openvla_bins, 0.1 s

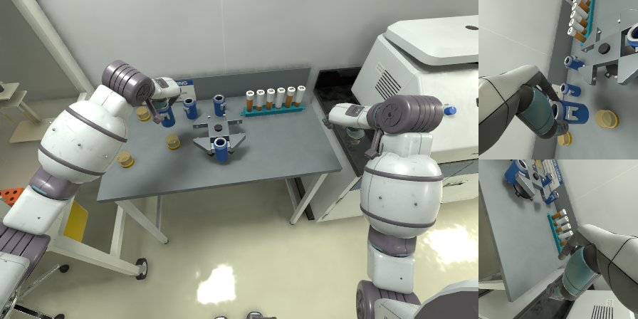R 328 -87 705, 31 27 91, -68 -60 41, 40, tips 22 17 153, 22 99 154, 9 54 93. L -266 -187 776, -38 26 89, -60 67 -45, 28, tips 21 -24 153, 22 -89 155, 9 -56 79. Base. Camera 1500, 0 -56 -83

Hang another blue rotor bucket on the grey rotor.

128 128 128 128 128 128 86 128 128 128 128 128 128 128 128 128 148 131 126 128 132 135 27 128 128 128 128 128 128 128 128 128 128 128 128
